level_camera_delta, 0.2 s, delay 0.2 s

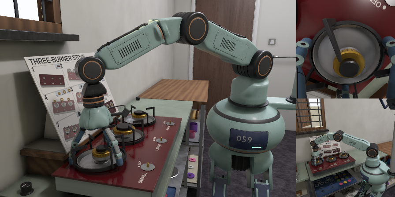R -142 318 634, 8 100 -3, -19 -2 -98, 142, tips 0 -78 148, 73 41 145, -69 40 147. Base. Camera 408, 0 23 97, 100 0 0

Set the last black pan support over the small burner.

R503491500502509507488t500518504i475486507m524487506
